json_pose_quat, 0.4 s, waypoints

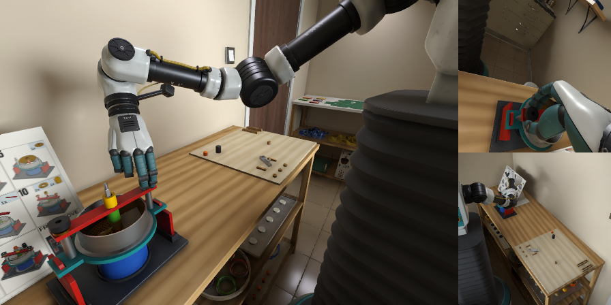R 467 -416 177, 1 0 -100, 20 98 0, 27, tips 15 26 125, 24 68 125, 6 67 125, -10 40 66, -22 39 59. Base. Camera 593 6 425, -59 -69 -41, -76 65 2
{"arm": {"position": [0.467, -0.416, 0.177], "rotation": [0.004, 0.099, 0.995, 0.000], "gripper": 0.027, "thumb": [0.015, 0.026, 0.125], "index": [0.024, 0.068, 0.125], "middle": [0.006, 0.067, 0.125], "ring": [-0.010, 0.040, 0.066], "little": [-0.022, 0.039, 0.059]}, "base": [0.000, 0.000, 0.000]}

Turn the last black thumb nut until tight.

{"arm": {"position": [0.465, -0.415, 0.177], "rotation": [0.002, 0.064, 0.998, -0.004], "gripper": 0.023, "thumb": [0.015, 0.024, 0.124], "index": [0.024, 0.061, 0.125], "middle": [0.006, 0.063, 0.125], "ring": [-0.010, 0.040, 0.067]}}
